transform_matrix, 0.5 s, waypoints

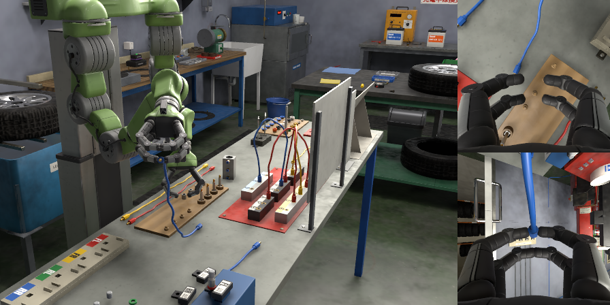R 517 -482 360, 41 -81 -42, 89 46 -1, 9, tips 18 -13 130, 18 13 130, -18 6 129, -18 -5 128. L 360 -146 87, 23 -36 -90, -83 -55 0, 27, tips 18 22 131, 18 -22 130, -18 -21 130, -18 22 131. Base. Camera 1088 -1292 720, -42 84 -34, 89 45 1
right matrix: -0.201 0.889 0.410 0.517 0.372 0.457 -0.808 -0.482 -0.906 -0.010 -0.423 0.360; gripper: 0.009; thumb: 0.018 -0.013 0.130; index: 0.018 0.013 0.130; middle: -0.018 0.006 0.129; ring: -0.018 -0.005 0.128
left matrix: 0.501 -0.833 0.234 0.360 -0.753 -0.553 -0.358 -0.146 0.427 0.003 -0.904 0.087; gripper: 0.027; thumb: 0.018 0.022 0.131; index: 0.018 -0.022 0.130; middle: -0.018 -0.021 0.130; ring: -0.018 0.022 0.131
base: 0.000 0.000 0.000

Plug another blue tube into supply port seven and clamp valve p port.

right matrix: -0.217 0.744 0.632 0.533 0.227 0.668 -0.709 -0.397 -0.949 -0.011 -0.314 0.438; gripper: 0.000; thumb: 0.019 0.005 0.117; index: 0.018 -0.014 0.109; middle: -0.018 -0.018 0.109; ring: -0.018 0.019 0.108
left matrix: 0.457 -0.858 0.235 0.360 -0.763 -0.514 -0.391 -0.144 0.456 -0.001 -0.890 0.085; index: 0.018 -0.021 0.130; ring: -0.018 0.021 0.130
